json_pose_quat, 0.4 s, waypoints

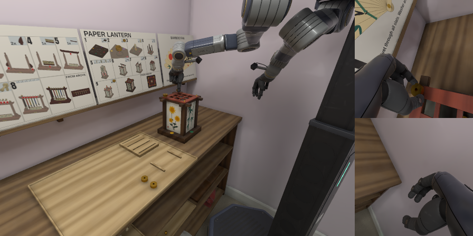R 303 -199 218, 0 0 -100, 83 -56 0, 34, tips 15 23 125, 24 71 126, 6 71 125, -10 40 67, -21 39 60. L 569 158 233, -1 3 -100, -89 46 2, 10, tips 15 -28 124, 15 -63 125, 7 -45 63, -10 -43 56, -22 -42 51. Base. Camera -256 693 498, 76 -49 -41, -53 -85 3
{"right": {"position": [0.303, -0.199, 0.218], "rotation": [0.001, 0.883, 0.469, 0.000], "gripper": 0.034, "thumb": [0.015, 0.023, 0.125], "index": [0.024, 0.071, 0.126], "middle": [0.006, 0.071, 0.125], "ring": [-0.010, 0.040, 0.067], "little": [-0.021, 0.039, 0.060]}, "left": {"position": [0.569, 0.158, 0.233], "rotation": [0.002, -0.518, 0.855, 0.015], "gripper": 0.010, "thumb": [0.015, -0.028, 0.124], "index": [0.015, -0.063, 0.125], "middle": [0.007, -0.045, 0.063], "ring": [-0.010, -0.043, 0.056], "little": [-0.022, -0.042, 0.051]}, "base": [0.000, 0.000, 0.000]}

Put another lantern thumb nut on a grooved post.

{"right": {"rotation": [-0.001, 0.884, 0.467, -0.001], "ring": [-0.010, 0.040, 0.066], "little": [-0.021, 0.039, 0.059]}, "left": {"gripper": 0.016, "thumb": [0.016, -0.024, 0.124], "index": [0.015, -0.067, 0.126], "little": [-0.021, -0.042, 0.051]}, "base": [0.000, 0.000, -0.001]}
